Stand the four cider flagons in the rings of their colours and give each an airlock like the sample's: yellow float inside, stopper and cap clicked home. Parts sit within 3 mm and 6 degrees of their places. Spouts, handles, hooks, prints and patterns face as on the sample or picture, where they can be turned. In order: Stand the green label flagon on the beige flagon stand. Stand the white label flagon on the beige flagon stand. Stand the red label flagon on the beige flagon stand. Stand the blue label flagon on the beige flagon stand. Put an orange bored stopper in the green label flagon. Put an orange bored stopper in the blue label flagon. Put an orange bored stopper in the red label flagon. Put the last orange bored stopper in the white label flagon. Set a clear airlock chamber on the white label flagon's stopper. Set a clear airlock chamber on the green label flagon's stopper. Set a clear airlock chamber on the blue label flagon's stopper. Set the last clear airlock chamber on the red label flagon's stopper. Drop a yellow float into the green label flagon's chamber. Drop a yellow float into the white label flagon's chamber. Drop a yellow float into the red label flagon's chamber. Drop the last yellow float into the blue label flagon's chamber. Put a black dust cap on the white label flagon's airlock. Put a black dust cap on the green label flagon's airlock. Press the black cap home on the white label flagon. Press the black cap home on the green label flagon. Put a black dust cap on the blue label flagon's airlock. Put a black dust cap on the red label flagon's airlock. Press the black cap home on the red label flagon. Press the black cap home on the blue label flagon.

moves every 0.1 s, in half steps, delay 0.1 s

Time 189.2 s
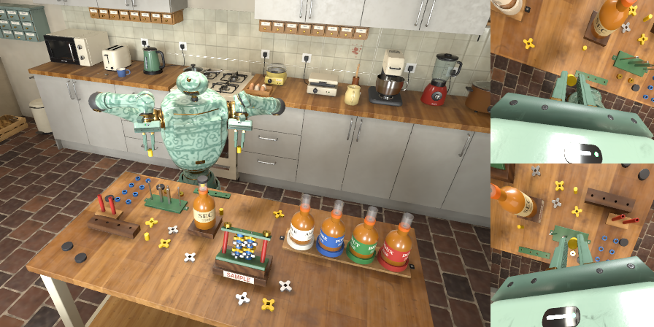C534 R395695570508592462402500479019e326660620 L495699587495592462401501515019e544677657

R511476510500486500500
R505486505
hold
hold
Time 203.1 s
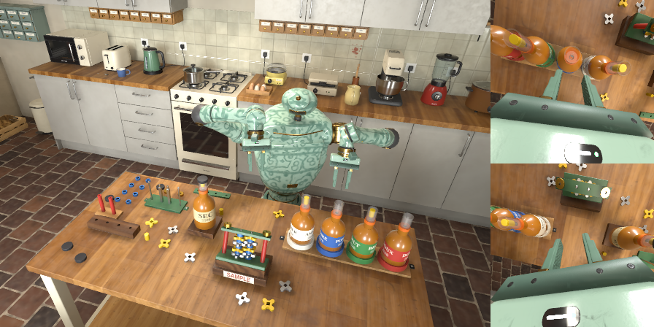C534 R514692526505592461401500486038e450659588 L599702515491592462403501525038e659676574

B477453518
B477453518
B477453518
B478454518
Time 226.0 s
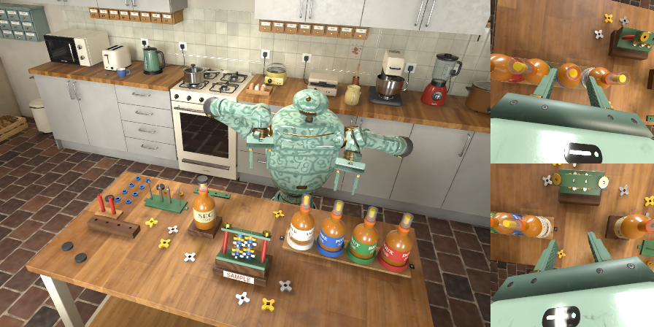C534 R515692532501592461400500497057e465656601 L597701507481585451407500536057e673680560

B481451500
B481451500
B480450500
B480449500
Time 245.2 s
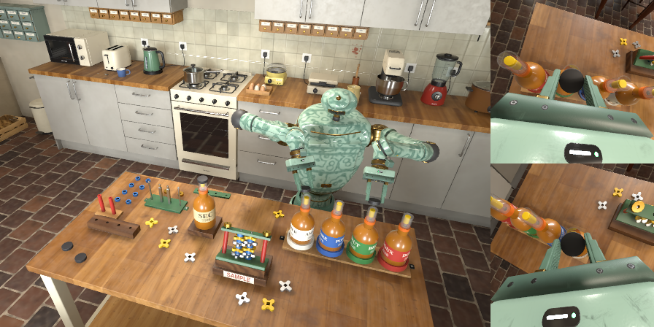C534 R564707515521575438405500468044e497667595 L629706498480572433404500528044e704687561

R506512485486500496500 L494512485487500504500
R505512491 L498512490
R503510494 L499508494
R503504492 L497504491
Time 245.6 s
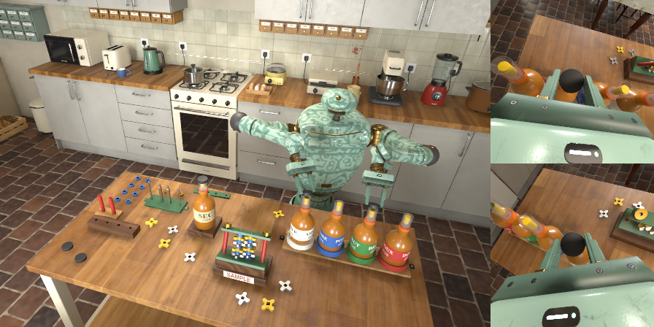C534 R566710512523569432405500468044e496670594 L628709495479566428404500528044e705691561

R504502488 L496504489
R503504492502500500500 L497506491502500498500
R500508498506500501500 L500506498506500499500
R500508498517500505500 L500508498515500496500
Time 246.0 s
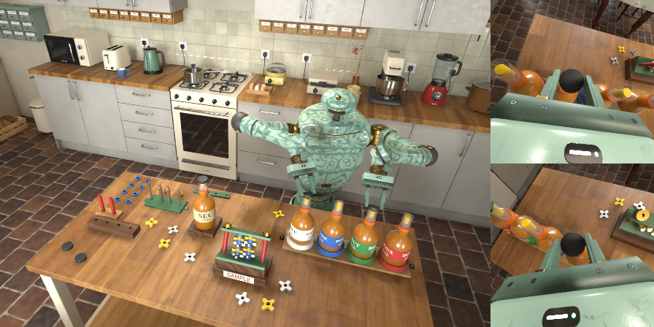C534 R566711511523570433405500468044e497670593 L628710493479567429404501528044e704691560

R498506498527500510500 L498508498526500492500
R498504498531502511500 L498506498532500489500
R498504500533502511500e539478471 L500504500534500489500
R498504502533500511500 L500504500532500491500
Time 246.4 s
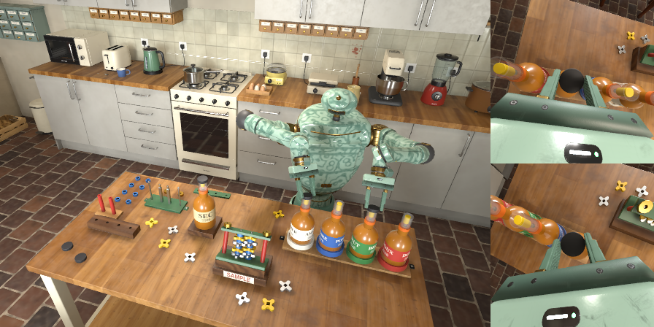C534 R566712510518584448405500468044e503665589 L628711493484582444404501528044e698687559

R500504502527500510500 L500502500526500492500
R500500502515500506500 L500500502515500496500
hold
hold
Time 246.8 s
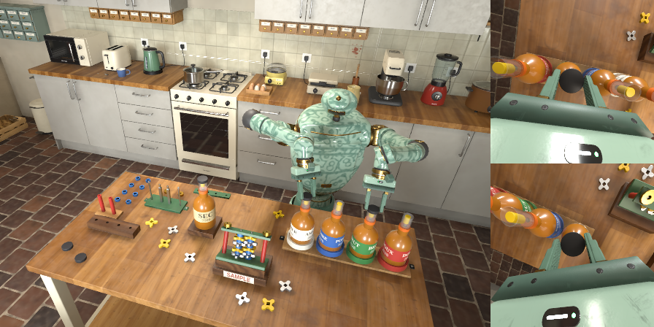C534 R566713510513592463405500468044e510662584 L628712493488590458404500528044e690683558

hold
L500500502
R500502502500500500518 L500502502500500500518
hold
hold
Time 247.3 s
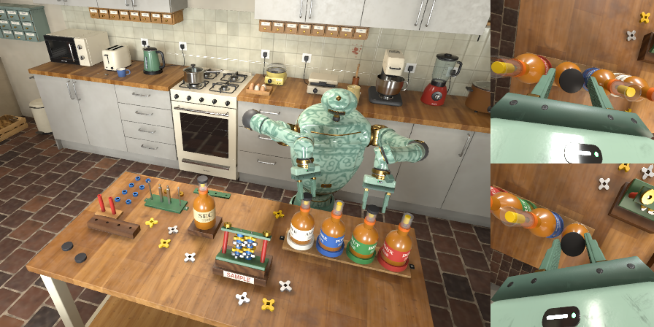C534 R566714510513592463405500468059e510662584 L628713493488590458404500528062e690684558

hold
R500496500 L500496502
R500486500 L500486502
R502478502 L500478502
R502478502 L500478502
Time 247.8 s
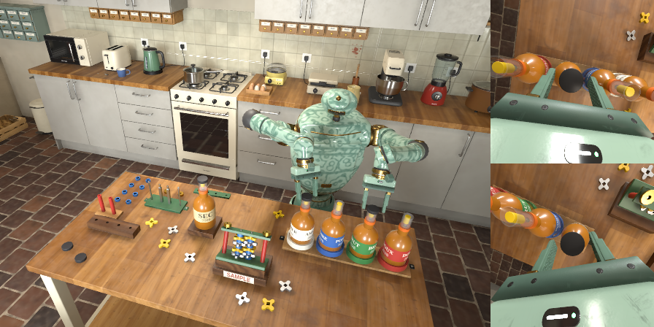C534 R566712510513592463405500468062e510662584 L628711493488590458404500528062e690683558

R500486502 L500486500
R500494500 L500492500
hold
R500498502
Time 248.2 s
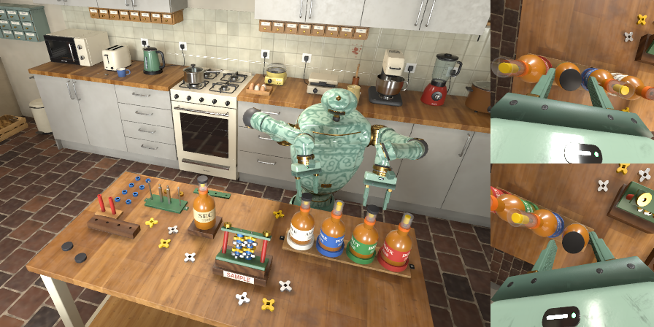C534 R566709510513592463405500468062e511660584 L628708493488590458404500528062e689681559

R500498502500502500460 L500500502500500500460
hold
hold
hold
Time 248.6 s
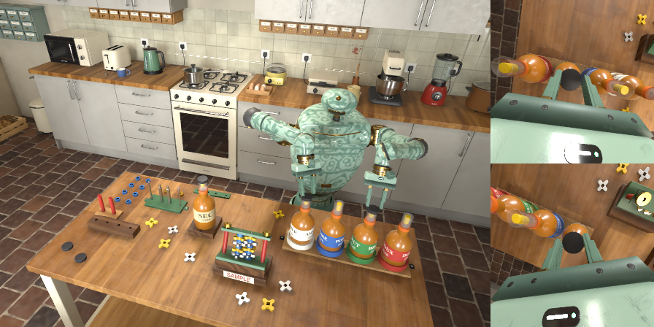C534 R566709510513592463405500468023e511660584 L627708493488590458404500528023e689681559

R500500502
R500508502 L502506502
R500514502 L502512502
R502510502 L500510500
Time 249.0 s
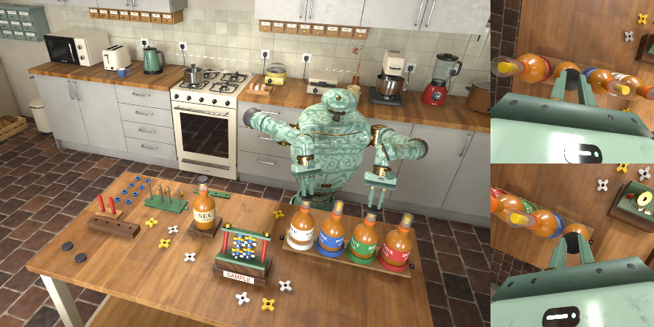C534 R566711510513592463405500469022e511661584 L628709493488590458404500528022e689681559

hold
hold
hold
hold
R500512498 L500514498
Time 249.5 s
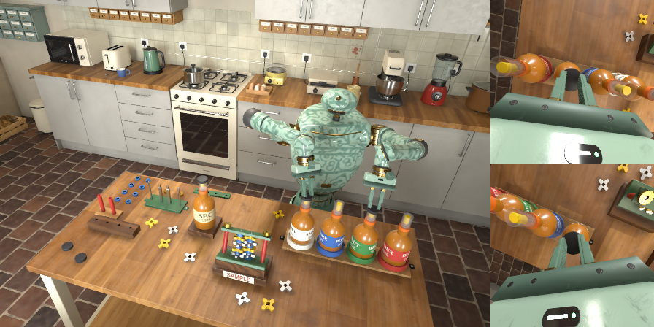C534 R566711510513592463405500469022e510661584 L628710493488590458404500528022e689682559

R501522496 L498524498
R499528496 L499530496
R499530494 L499534494
R499530494502498500500
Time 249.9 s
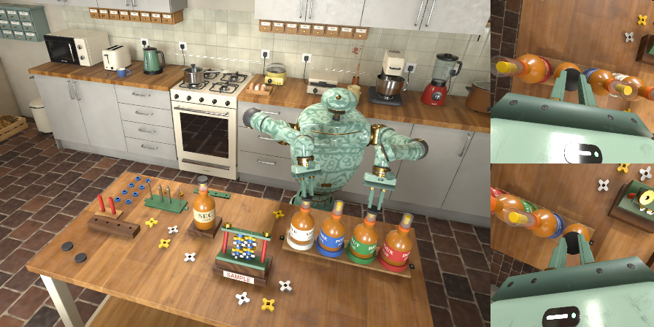C534 R567712511513591462405500469022e510661584 L628710493487589456404500528022e690683558

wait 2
R499534492
R499538492
R499540492
hold
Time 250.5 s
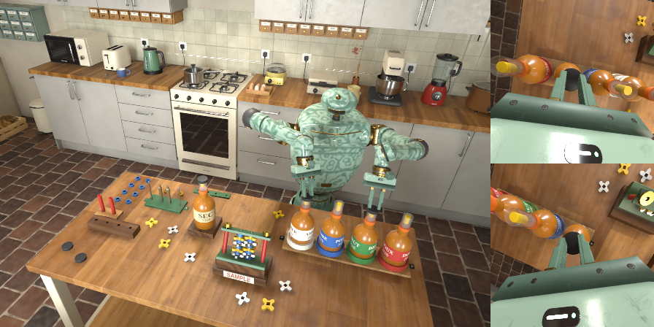C534 R567712510514591461405500468022e510662584 L628710493487589456404500528022e690683558

hold
R499526494 L497518495
R499512496 L498504498
R498494498 L498482498504500499500
R498474500502500502535 L500460498
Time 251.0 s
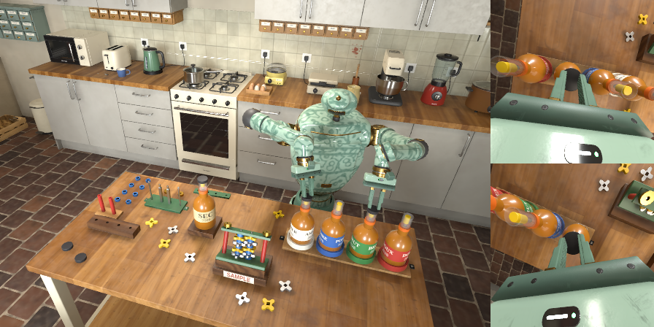C534 R566712510513592462405501468022e510662584 L628710493488590458404500528022e690682558

R495456505500502502500 L514454504500496500500
R488452514500504500500 L531468509498494500535
R476474523500504500500 L545492507498492500500
R465500531500506500500 L554514506498490500500
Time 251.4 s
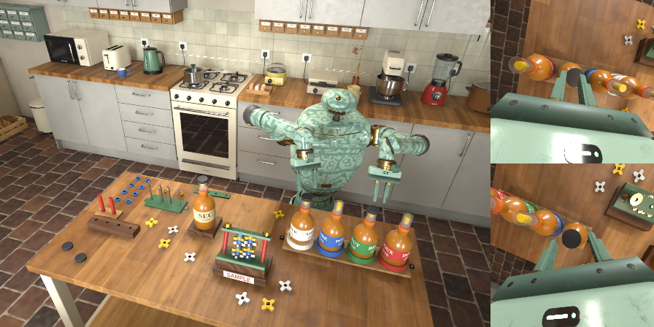C534 R564703512512592462405500470057e511658586 L632702494489589457403501525037e690677560

R451514543500510500500e452520537 L571526509498486502500
R441520554500510500500 L587532513496484501500
R434526563500512500500 L595534514496482501500
R430528564502514500500 L597536515496480499500
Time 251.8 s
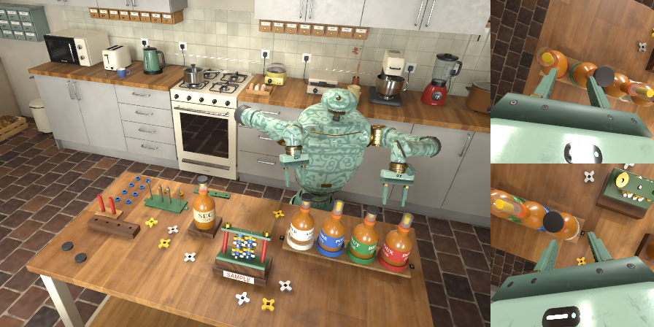C534 R553706522510592461403500476057e500662595 L649708495493588453401500515057e705681563

R427530566502514500500 L599538513496480499500
R427530568502514500500 L597538513496482499500
R425528568502514500500 L599538515498482500500
R425528566502514502500 L599536515498480500500
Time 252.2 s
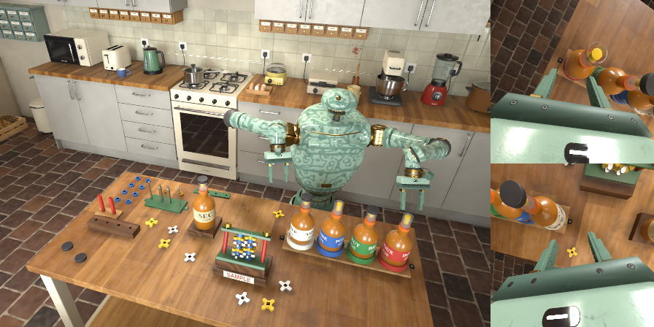C534 R536713537506592461401501487057e487673610 L671716498500586450400500500057e722687571

R432528563502512502500 L599536513496480499500
R437524557502512500500 L599538513496482497500
R451518543502510500500 L599536513496482497500
R468512527502506502500 L599536515496480499500
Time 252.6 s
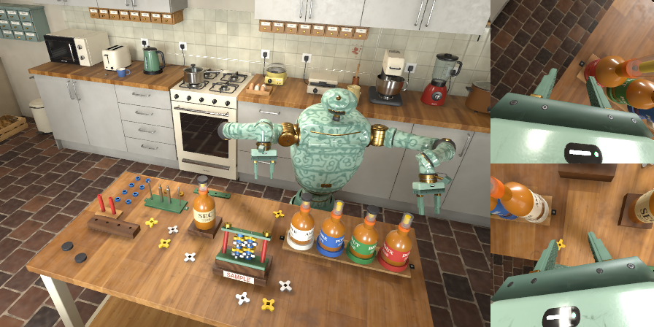C534 R523718548503592460400501495057e479696621 L690723501507585448401500487057e735693581

R483506516 L601536515496480499500
R495502505502502502500 L599536515496482497500
L597536513496482497500
L599536513494480497500
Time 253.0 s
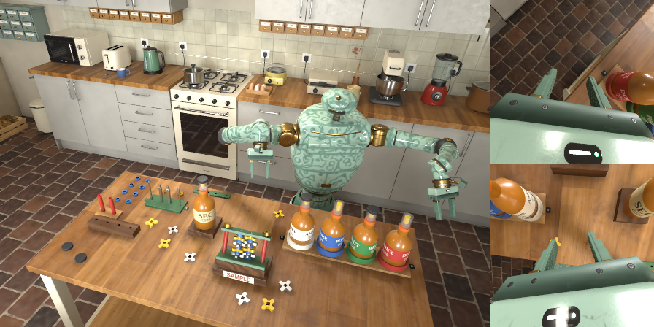C534 R519719552501592460400500498057e478704623 L712731504515583447404500473057e744698592

L599534515494480497500
R500500502 L599534515496482497500
L599536515496482497500
L599536515496480497500
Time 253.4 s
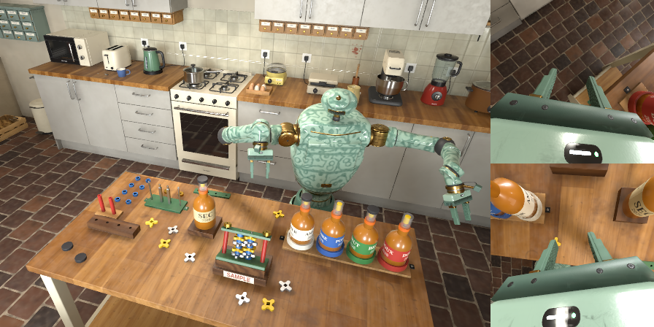C534 R518720552501592461400500498057e478704623 L737740507525581447409501458057e750703603

L599534515494480497500
L597534515494482497500
L597534515496482497500
L599536515496482497500
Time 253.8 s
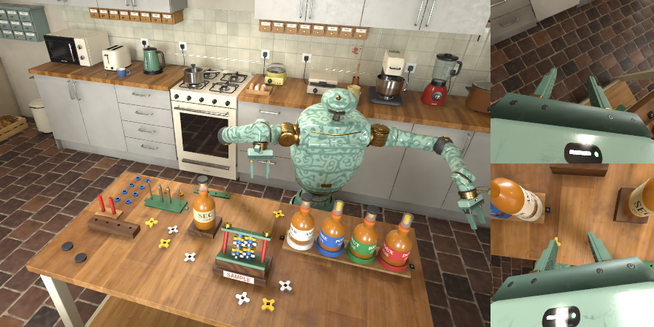C534 R519720552501592461400500498057e478704623 L757748510533579448416500446057e752706610

L593534516496482497500
L587530515496482497500
L565522510496488497500
L542514506498492498500
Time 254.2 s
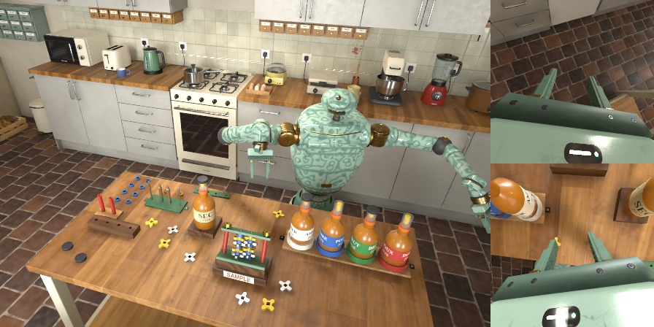C534 R519720552501592461400500498057e478704623 L779756514542577452425500434057e753708613

L519506505
hold
L500498500
hold
hold
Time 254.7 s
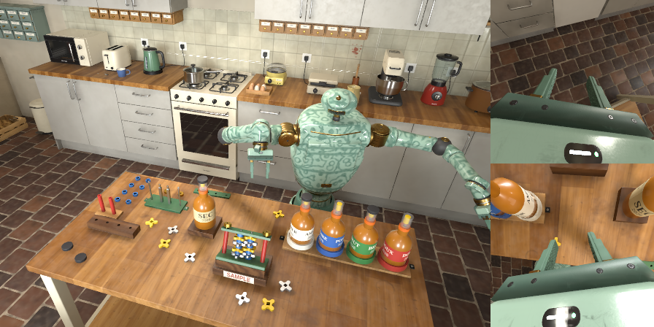C534 R519720552501592461400500498057e478704623 L783757514544576453426500432057e753708613

B499498501
B498496502
B496493503
B494490504
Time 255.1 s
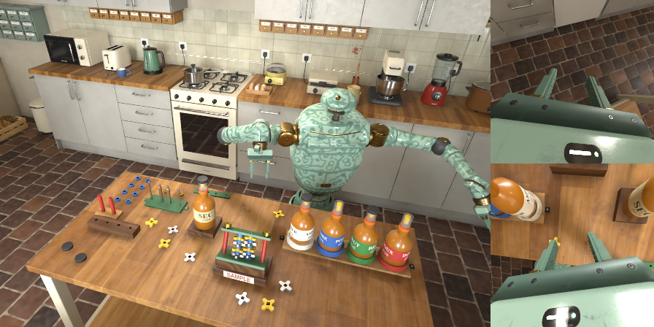C534 R518720552501592461400500498057e478704623 L783757515544576453426500432057e752708613

B493487506
B492484507
B490481508
B488479509
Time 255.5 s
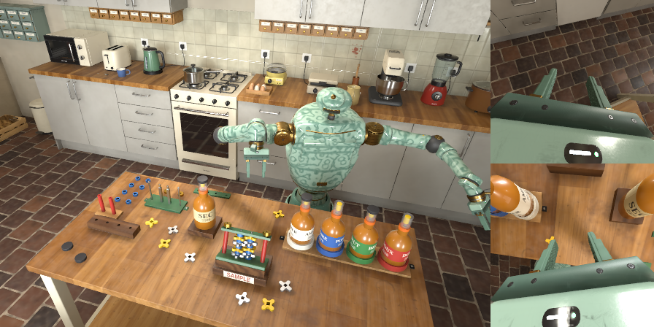C534 R513720554502592461400500496057e473704623 L779757522545576454428500431057e747708618

B487476511
B486473512
B484471513
B483468514
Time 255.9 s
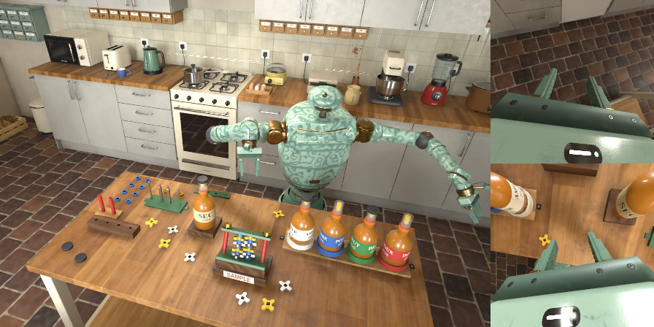C534 R506720556503592461400500492057e463704624 L772757533546576455430500428057e738708628

B482466515
B481464516
B480462517
B479460518
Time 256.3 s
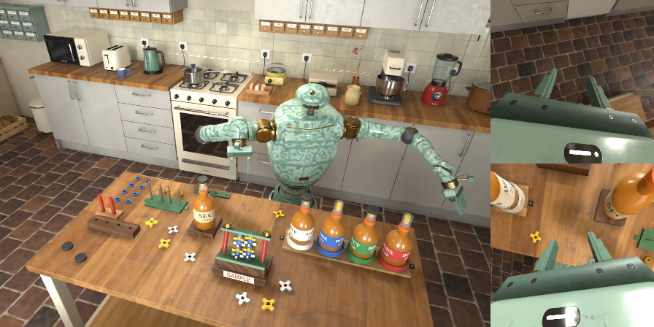C534 R495720558505592461401500488057e450704624 L762757549549576457434500425057e724708641

B478458518
B477457519
B476456520
B476454521
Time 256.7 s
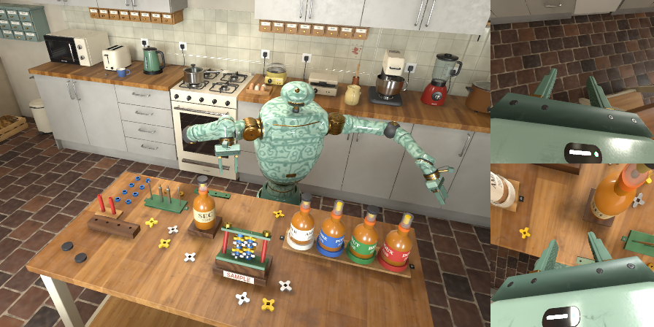C534 R482720561507592462402500482057e433704624 L749757567551576460438500421057e706708657

B475452521
B475452521
B474450522
B473449522
